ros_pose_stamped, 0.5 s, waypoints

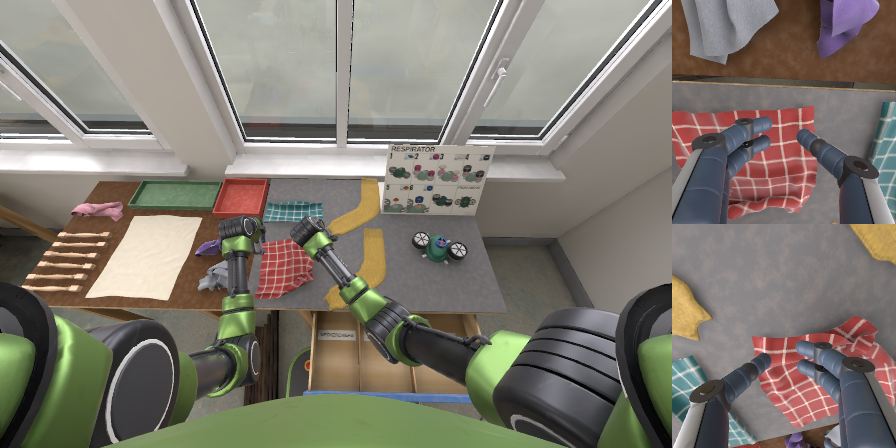R 526 83 828, -1 6 -100, -97 24 2, 27, tips 0 -23 145, 12 21 147, -12 22 146. L 534 291 823, -2 0 -100, 100 -7 -2, 27, tips 0 23 145, 12 -21 146, -12 -22 146. Base. Head 0 57. Camera 103 1 1651, 54 0 -84, 0 -100 0
right_pose: {position: {x: 0.5258, y: 0.0833, z: 0.8278}, orientation: {x: -0.614, y: 0.789, z: 0.027, w: 0.016}}
right_gripper: {position: 0.0269}
right_thumb: {thumb_x: 0.0000, thumb_y: -0.0225, thumb_z: 0.1453}
right_index: {index_x: 0.0115, index_y: 0.0213, index_z: 0.1467}
right_middle: {middle_x: -0.0115, middle_y: 0.0216, middle_z: 0.1465}
left_pose: {position: {x: 0.5344, y: 0.2909, z: 0.8233}, orientation: {x: -0.732, y: -0.682, z: 0.007, w: 0.008}}
left_gripper: {position: 0.0271}
left_thumb: {thumb_x: 0.0000, thumb_y: 0.0226, thumb_z: 0.1452}
left_index: {index_x: 0.0115, index_y: -0.0215, index_z: 0.1462}
left_middle: {middle_x: -0.0115, middle_y: -0.0216, middle_z: 0.1464}
base: {forward: 0.0000, left: 0.0000, turn_left: 0.000}
head: {pan: 0.002, tilt: 0.999}

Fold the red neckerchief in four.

right_pose: {position: {x: 0.5513, y: 0.0906, z: 0.7954}, orientation: {x: -0.607, y: 0.795, z: 0.009, w: -0.005}}
right_thumb: {thumb_x: 0.0000, thumb_y: -0.0224, thumb_z: 0.1453}
right_index: {index_x: 0.0115, index_y: 0.0221, index_z: 0.1472}
right_middle: {middle_x: -0.0115, middle_y: 0.0217, middle_z: 0.1464}
left_pose: {position: {x: 0.5547, y: 0.2892, z: 0.7958}, orientation: {x: -0.728, y: -0.685, z: 0.007, w: 0.006}}
left_gripper: {position: 0.0277}
left_thumb: {thumb_x: 0.0000, thumb_y: 0.0235, thumb_z: 0.1451}
left_index: {index_x: 0.0115, index_y: -0.0224, index_z: 0.1462}
left_middle: {middle_x: -0.0115, middle_y: -0.0226, middle_z: 0.1458}
base: {forward: 0.0000, left: -0.0001, turn_left: 0.000}
